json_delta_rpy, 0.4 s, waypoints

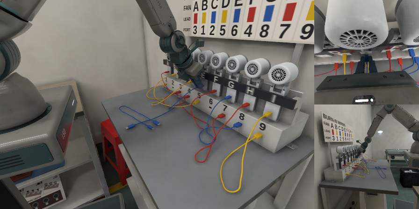R 668 83 922, 57 10 -82, 17 -99 0, 11. Camera 310 -468 1173, 26 85 -46, 94 -32 -7

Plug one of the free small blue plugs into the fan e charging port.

{"arm": {"position": {"x": 12.6, "y": 2.1, "z": 0.0}, "grip": 0.00}}
